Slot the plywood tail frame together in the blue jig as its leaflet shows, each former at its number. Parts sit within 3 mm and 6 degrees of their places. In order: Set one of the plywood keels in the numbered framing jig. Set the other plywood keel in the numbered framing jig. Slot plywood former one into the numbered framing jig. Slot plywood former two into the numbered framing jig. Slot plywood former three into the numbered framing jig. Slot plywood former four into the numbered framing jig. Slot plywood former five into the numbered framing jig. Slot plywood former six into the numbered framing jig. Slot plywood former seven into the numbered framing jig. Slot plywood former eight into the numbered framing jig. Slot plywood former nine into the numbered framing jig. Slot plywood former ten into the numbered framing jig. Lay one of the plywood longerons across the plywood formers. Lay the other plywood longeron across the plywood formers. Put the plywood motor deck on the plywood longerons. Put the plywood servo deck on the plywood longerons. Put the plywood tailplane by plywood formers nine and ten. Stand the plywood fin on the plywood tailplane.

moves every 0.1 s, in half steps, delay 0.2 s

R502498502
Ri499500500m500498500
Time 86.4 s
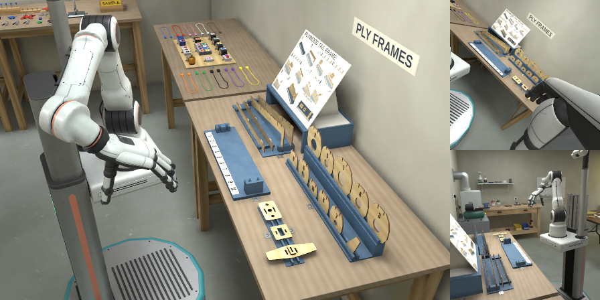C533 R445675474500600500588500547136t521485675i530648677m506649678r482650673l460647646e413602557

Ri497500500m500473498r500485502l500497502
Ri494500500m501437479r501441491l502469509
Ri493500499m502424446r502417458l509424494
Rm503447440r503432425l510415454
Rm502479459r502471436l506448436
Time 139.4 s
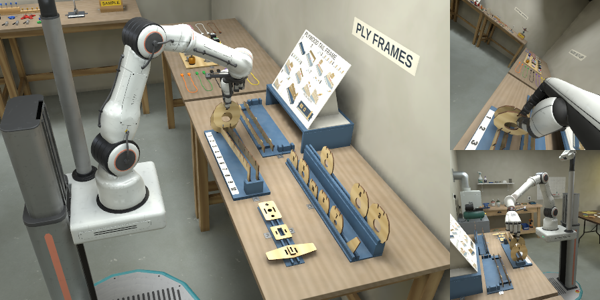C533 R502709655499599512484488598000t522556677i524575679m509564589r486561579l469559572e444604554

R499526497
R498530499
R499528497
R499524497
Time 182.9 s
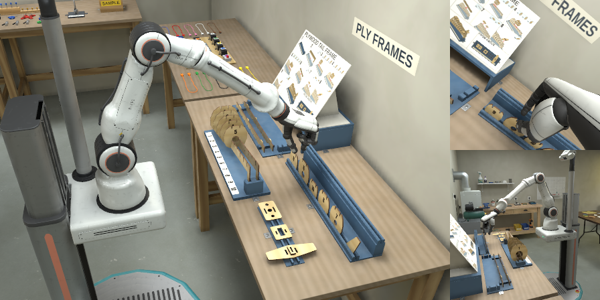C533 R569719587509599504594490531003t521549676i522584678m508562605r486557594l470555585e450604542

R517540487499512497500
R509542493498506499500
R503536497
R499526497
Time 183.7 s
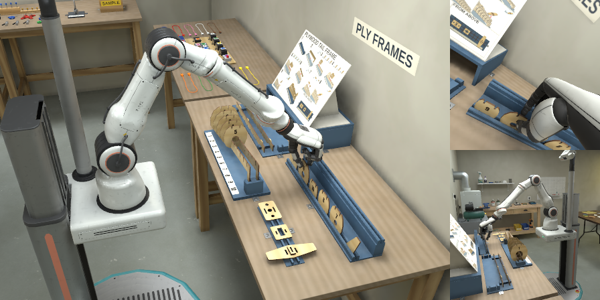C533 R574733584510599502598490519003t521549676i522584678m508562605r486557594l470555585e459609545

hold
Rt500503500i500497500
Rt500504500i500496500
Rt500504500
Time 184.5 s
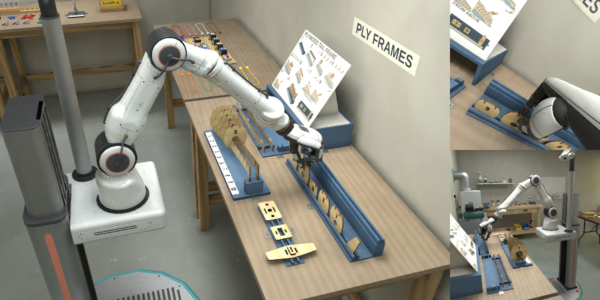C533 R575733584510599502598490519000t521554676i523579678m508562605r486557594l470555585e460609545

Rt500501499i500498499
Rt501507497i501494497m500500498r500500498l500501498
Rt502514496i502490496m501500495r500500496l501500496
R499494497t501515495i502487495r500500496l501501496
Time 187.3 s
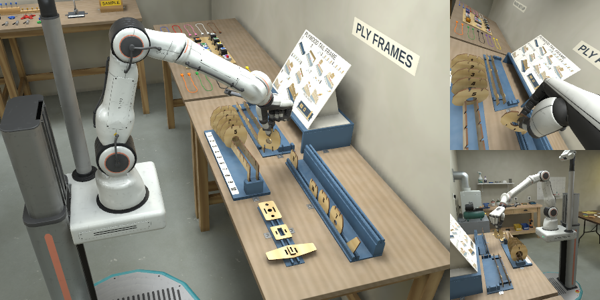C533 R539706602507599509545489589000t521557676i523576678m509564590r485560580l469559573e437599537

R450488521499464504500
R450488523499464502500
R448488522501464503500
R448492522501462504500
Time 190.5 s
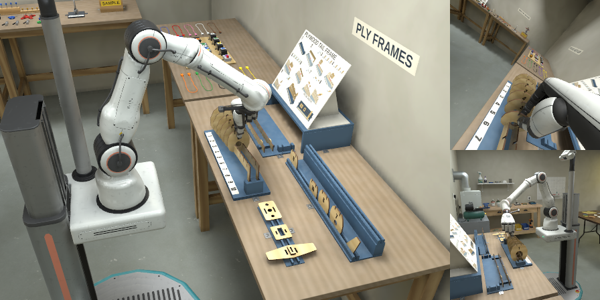C533 R514720614499599511482489598000t521557676i523576678m509564590r485560580l469559572e446603543

Rt502511497i502489496
Rt501505499i501495499
Rt500499500i500501500
hold
Rt500498499i500502499
Rt500498500i499502500
Rt500496500i499504500
Rt500497500r501500500l499500500
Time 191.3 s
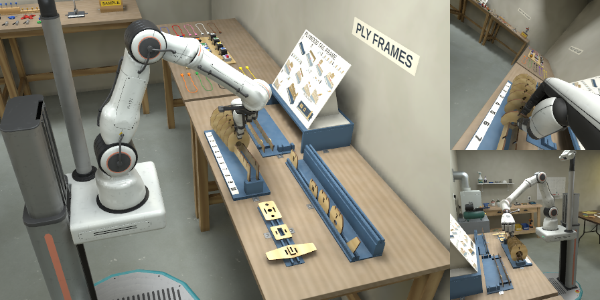C533 R514720614498599511482489598000t521555676i523578678m509564589r486561580l469559572e446603543

Rt500497500i499503500m500497505r501498506l500497504
Ri500503501m500498510r500498505l500498504
Rt500498501m500498510r499498509l502498508
R498492499i500501500m500500504r499499507l501500505
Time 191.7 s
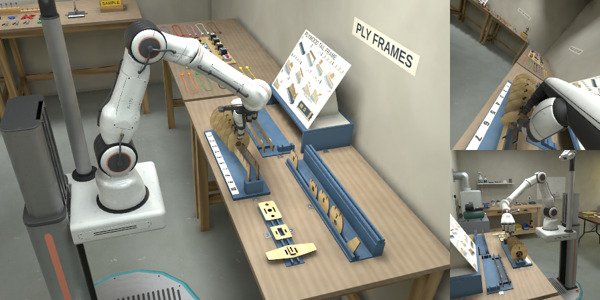C533 R514720614498599511482489598000t521551676i523582678m509563591r487560581l468558573e446603543

R498486499m500500503r500499507l501500504
R498476499m500500503r500500503l500500502
R499468497r500500502l500500502
R509460486500506500500m499500503r500500502l500500502
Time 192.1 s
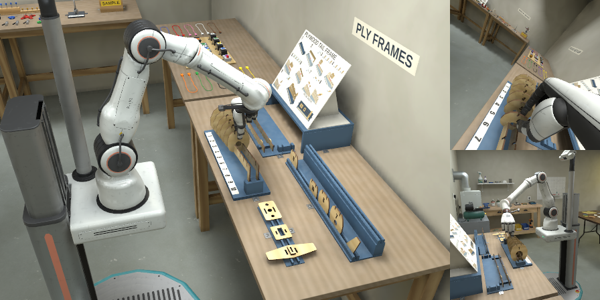C533 R514718615498599511482489598002t521549677i523584678m509561600r486558591l469557581e446602543

R521456471500514500500m499501503l501499502
R539462448500524500500
R556474428500532500500l501499501
R567484417500538500500
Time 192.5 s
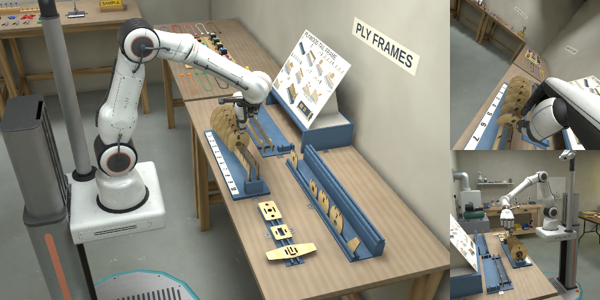C533 R516710612499599511487489599002t521549677i523584678m509561604r486558594l469556584e441601540

R567492417500538500500
R567498417498538499500
R566500419498538499500
R566502419498538499500
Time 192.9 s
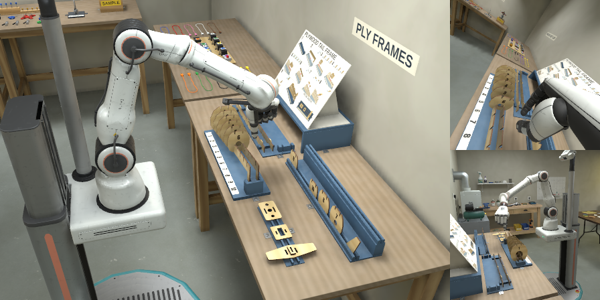C533 R529706595502599512513488598003t521549677i523584678m509562605r486558594l470555585e439600535

R564506418498538499500
R566508419497540497500
R567508417497540497500
R566510419499538497500
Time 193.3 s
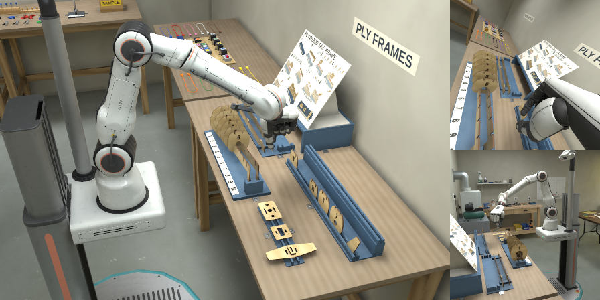C533 R544707578504599511541489590003t521549677i523584678m509562605r486558594l470555585e441600532

R566512419499538497500
R567514422496538499500
R567514422496538499500
R566518419497540497500
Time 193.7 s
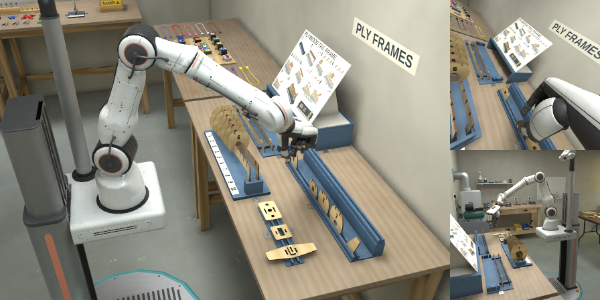C533 R559710560507599509566489575003t521549677i523584678m509562605r486558594l470555585e446602529

R566520419497540497500
R567522422499538497500
R567526422497538497500
R565532421497538497500
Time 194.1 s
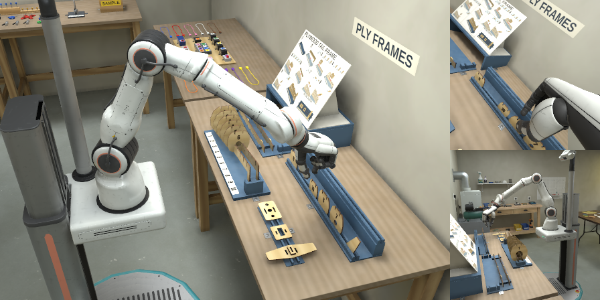C533 R574713542508599506585490552003t521549677i523584678m509562605r486558594l470555585e453604526

R561538426497536497500
R549546443497530497500
R530550468497518497500
R513546487497508497500
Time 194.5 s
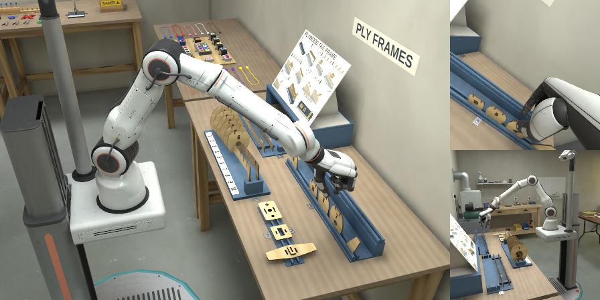C533 R589722522509600503596490524003t521549677i523584678m509562605r486558594l470555585e465611522

R501542498
R497534503
R499526504
R499512502
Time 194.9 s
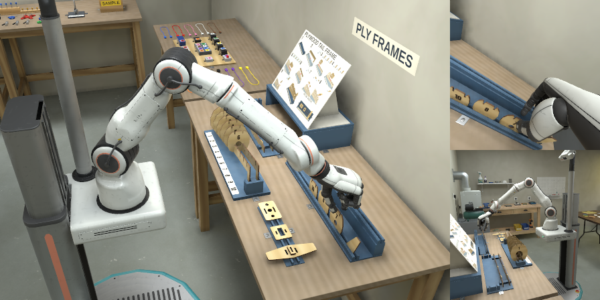C533 R592731519510599502598490519003t521549677i523584678m509562605r486558594l470555585e469614521

hold
R498500499
hold
Rt501502500i500499500
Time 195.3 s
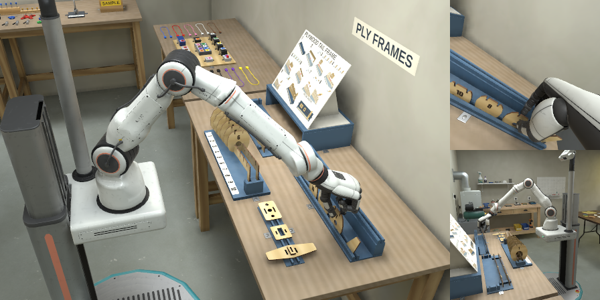C533 R592735520511599501598489519003t521549677i523584678m509562605r486558594l470555585e470615521

Rt500506500i500496500
hold
Rt500505500i500495500
Rt500505500i500495500
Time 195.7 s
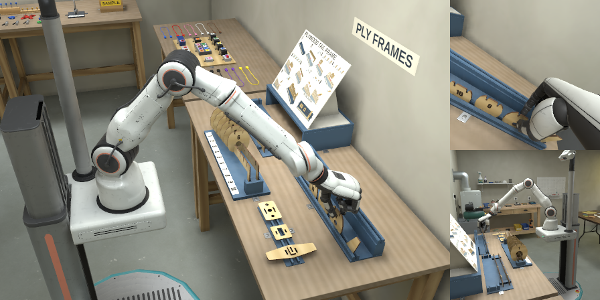C533 R592735520511599501598489519000t521551677i523583678m509562605r486558594l470555585e471616521

Rt500505500i500495500
Rt500502499i500499499
Rt501507497i501493497m500500498r500500498l500500499
Rt501512495i502488495m501500495r500500496l501500496
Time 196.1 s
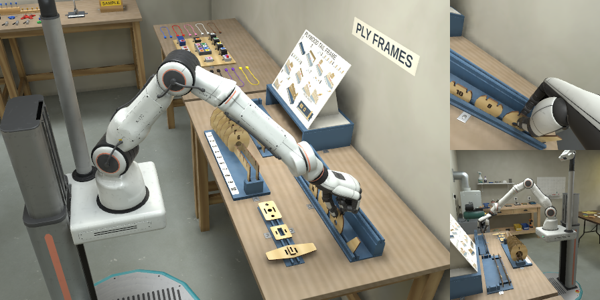C533 R592735520511599501598489519000t521556677i523578679m508562605r486558594l470555585e471615521

Rt502515495i503485495r500500496
Rm500500495r500500496l501501496
R497488501m500500496r500500496l501501496
R497478501m500500496r500500496
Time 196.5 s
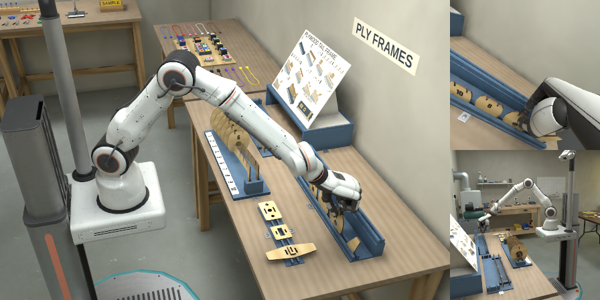C533 R592735520511599501598489519000t521557676i523577678m509562601r486557591l470555581e471616521

R498470499m500500496r500501496l500501497
R497466501m500500496r500501496l500501497
R489458509500494500500m500500496r500501496l500501497
R478450522500488500500m500500496r499501496l500501497
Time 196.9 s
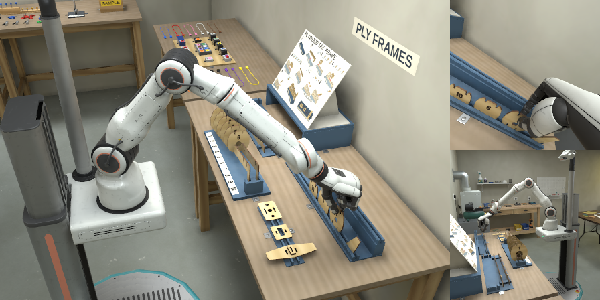C533 R592731520511599501598489519000t522557676i524577678m509562596r486557586l470557577e469614522

R460448541500478500500
R444450559499468502500m500502497r499502498l500501498
R435456566501464503500
R434462568502462501500
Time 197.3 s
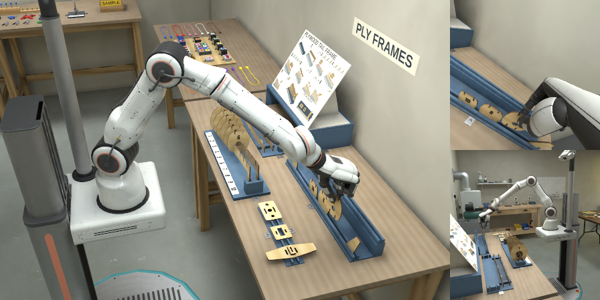C533 R588721525511599502595489528000t522557676i524576678m509562591r486559581l469558573e462610523

R434468568502462501500i501487495r500502499
R434470570501462503500
R434472570503462503500
R434474570503462503500
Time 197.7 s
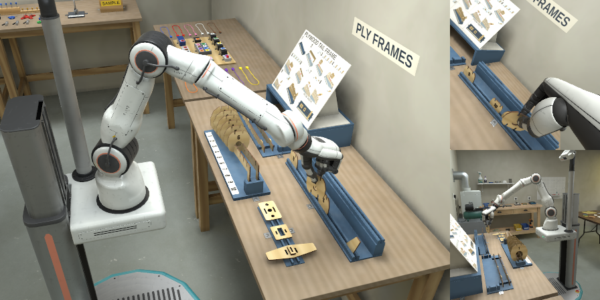C533 R574713540511599504584489553000t522557676i524576678m509564589r486560580l469559572e452604526

R434476570501462503500
R434478568501462503500
R434480568503462503500
R436480569503460503500
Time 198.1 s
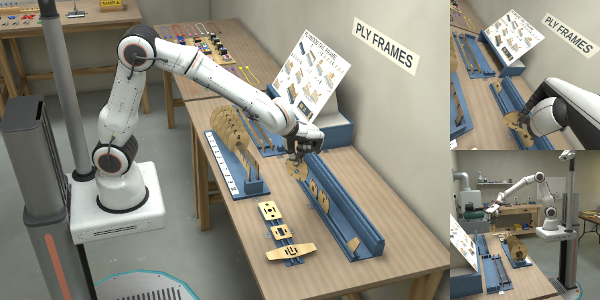C533 R560707555509599506566489574000t521557676i523576678m509564589r486561580l469559572e444601529

R436482569501462503500
R434484570501462503500
R434486570501462503500
R435488571501460503500
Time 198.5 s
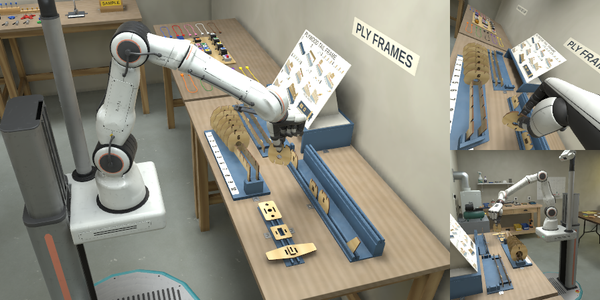C533 R545703572507599509539490591000t521557676i523576678m509564589r486561580l469559572e438599532

R436490569503462503500
R435492571503462503500
R435496571501462503500
R436502569501462503500
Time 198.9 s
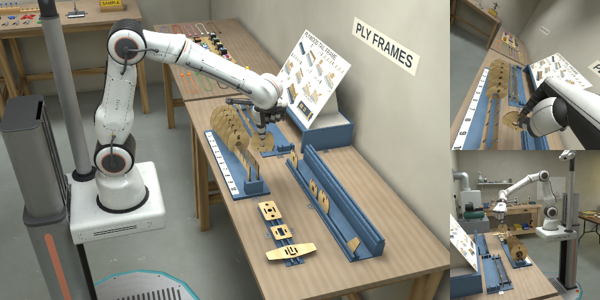C533 R532701586504599510515490598000t521557676i523576678m509564589r486561580l469559572e436599533

R444514557501468503500
R460526543501476503500
R476530526501486503500
R490528509
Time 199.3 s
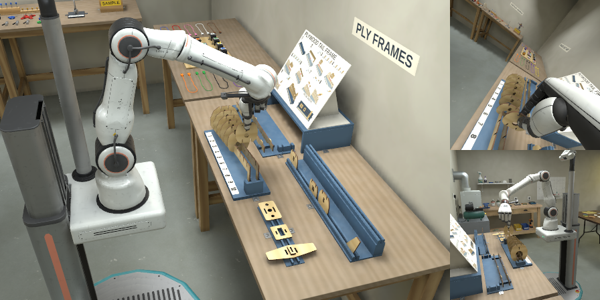C533 R519702601501600510489490599000t521557676i523576678m509564589r486561580l469559572e437599536

R496518499
R499510497
R501506498502500501500
hold
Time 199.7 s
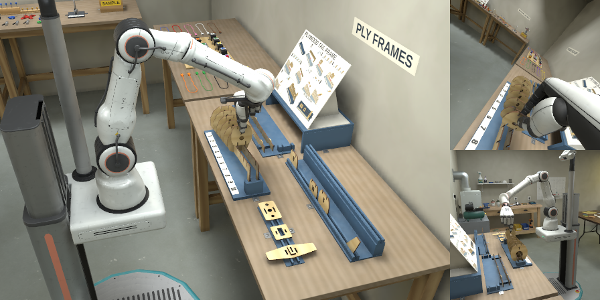C533 R516708604499599510483490598000t521557676i523576678m509564589r486561580l469559572e440600538

hold
hold
R499504497502498501500
R501512496
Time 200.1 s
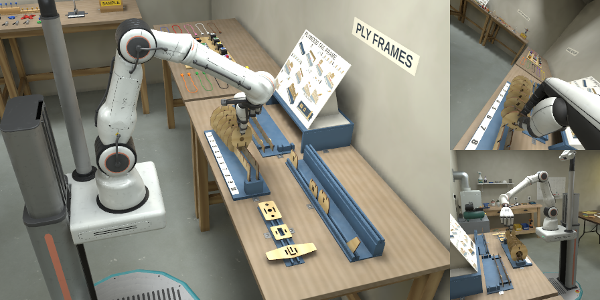C533 R516708604499599511482489598000t521557676i523576678m509564589r486561580l469559572e441600538

R501518496
R498518499
R498524499
R498530499
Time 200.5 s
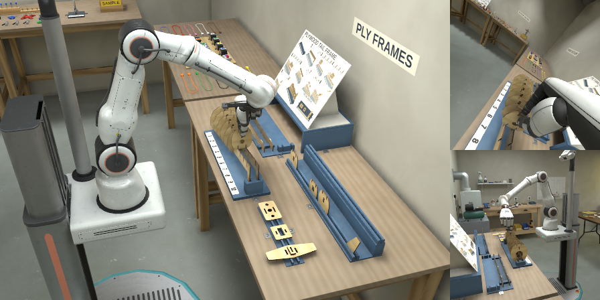C533 R516711604498599511482489598000t521557676i523576678m509564589r486561580l469559572e443601539

R498530499
R498524499
R498518499
R498510499
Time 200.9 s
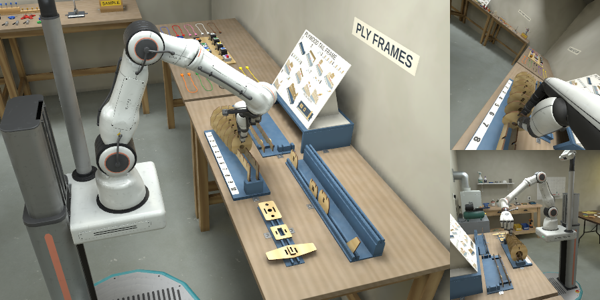C533 R516718604498599511482489598000t521557676i523576678m509564589r486561580l469559572e446602540

hold
R499502497
hold
hold
R498498499
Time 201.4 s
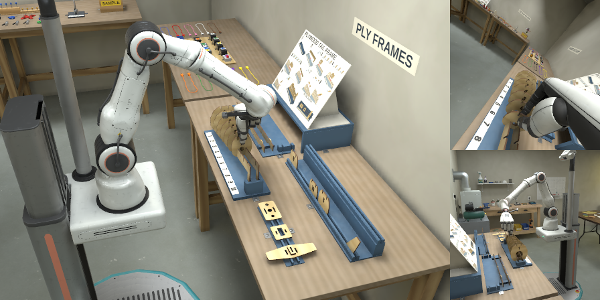C533 R516720604498599511482489598000t521557676i523576678m509564589r486561580l469559572e447603540

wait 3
Rt501509497i501492497
Rt500501500i500499500
Rt500499500i500501500
Rt500499500i500501500
Rt500498500i500502500
Rt500498500i499502500
Rt500494500i499506500m500498504r501498503l500498503
Ri499505500m500499506r501496505l500498504
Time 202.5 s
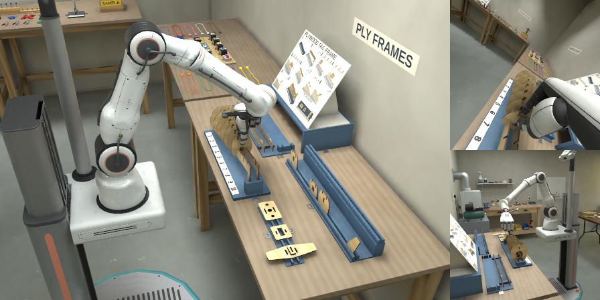C533 R516720604498599511482489598000t521554677i523579678m509564589r486561580l469559572e447603540

Rm500499511r500497509l500498508
Rm499499508
R499490497m499501505r499499504l501500503
R499472497m500500503r500500503l501500502
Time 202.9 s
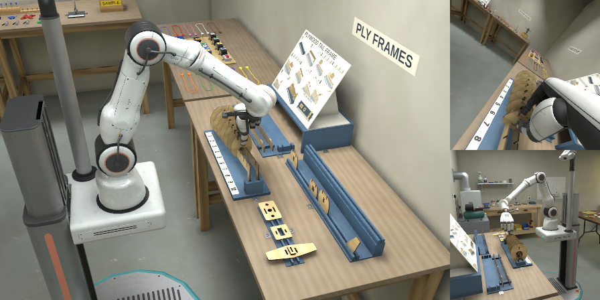C533 R516720605498599511482489598003t521549677i522584678m509562598r486558587l469556578e447603540

R504456493500502500500m500500503r500500503l501500502
R517454482500510500500m500500503r500500503l500500502
R529462470500520500500m500500503r500500503l500500502
R545476456500530500500l500500502
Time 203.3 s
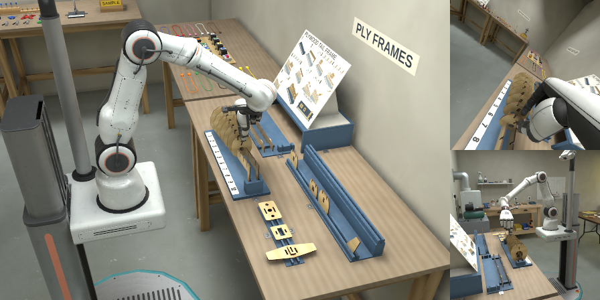C533 R517713604499599511483489598003t521549677i522584678m509562603r486557592l469556582e444602539

R554488449500536500500
R556496447500538500500l501499501
R556500447500538500500
R556502447498538499500
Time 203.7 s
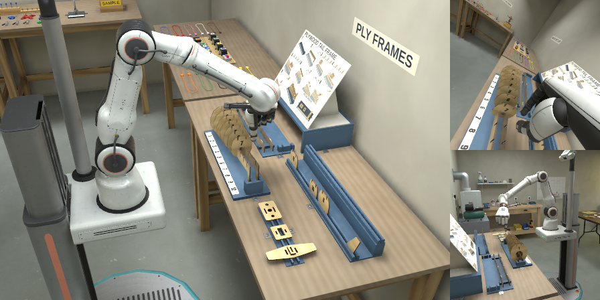C533 R528709594501599512506488599003t521549677i522584678m509562605r486557594l469556584e441600536

R557506446499538497500
R557508446499538497500
R554508447498538499500
R556508447499538497500
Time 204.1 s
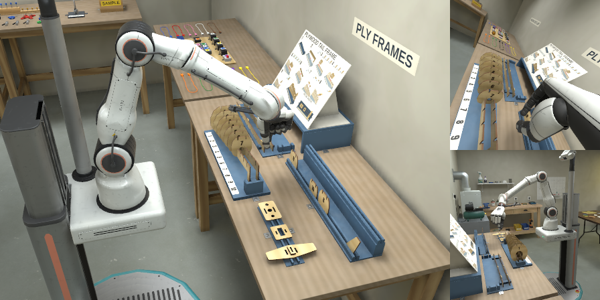C533 R541710583503599511534488593003t521549677i522584678m509562605r486557594l470555584e442600533

R556510447497538497500
R556512447497540497500
R557514450499538497500
R556516449499538497500
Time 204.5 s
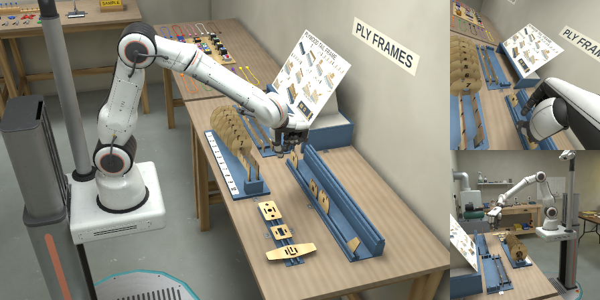C533 R553712571506599509560489580003t521549677i522584678m509562605r486557594l470555584e444601532

R556516447497538497500
R556518449497538497500
R557520450499538497500
R558522448498538499500
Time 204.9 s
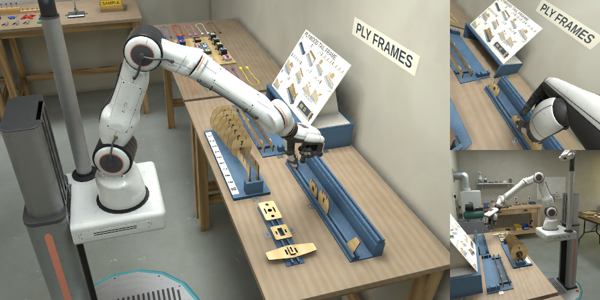C533 R566715560508599507580490560003t521549677i522584678m509562605r486557594l470555584e448602531

R558526448496540499500
R557532450497540497500
R551536456497534497500
R536542468497524497500
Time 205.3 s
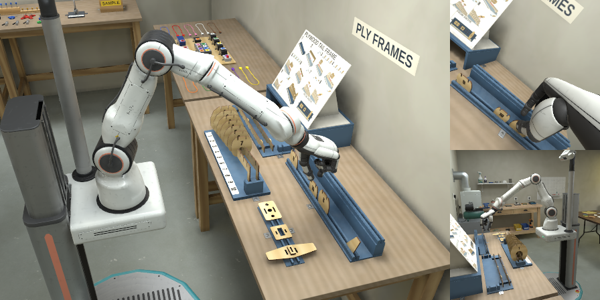C533 R580722547509600504595490530003t521549677i522584678m509562605r486557594l470555584e457607530

R519544483499514497500
R504544495
R500538500
R499530502
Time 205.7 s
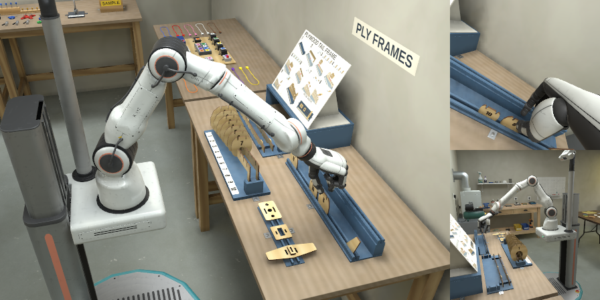C533 R586730542509600503598490519003t521549677i522584678m509562605r486557594l470555584e463610530

R497518501
R497508501
hold
hold
